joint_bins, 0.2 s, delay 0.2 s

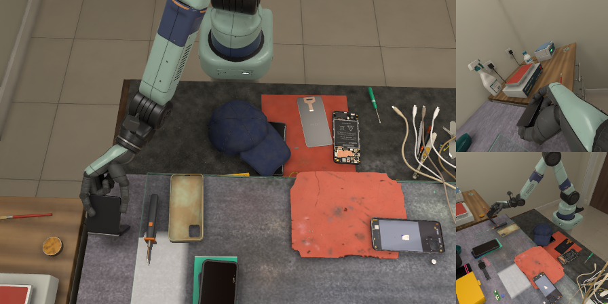R joints 11 34 -18 116 2 -38 83, 586 -266 100, 89 13 -43, 14 -99 0, 35, tips 19 11 124, 18 76 125, 7 45 63, -10 43 56, -22 42 51. Camera 869 3 975, -44 -1 -90, -3 100 0

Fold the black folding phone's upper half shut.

111 129 114 114 143 167 108 47 128 128 128 128 127 128 128 128 128 128 128 128 128 128 128
